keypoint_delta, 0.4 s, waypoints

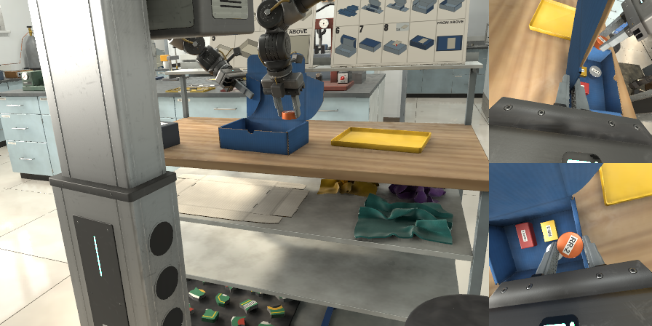R 121 217 1196, 20 92 34, 86 0 -51, 43. L 13 182 1375, 68 56 -47, -54 -5 -84, 6. Base. Camera 331, -2 29 96, 100 5 0

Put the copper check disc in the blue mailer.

R389510541510500495494500501 L500501499503501505496500495 B501500501
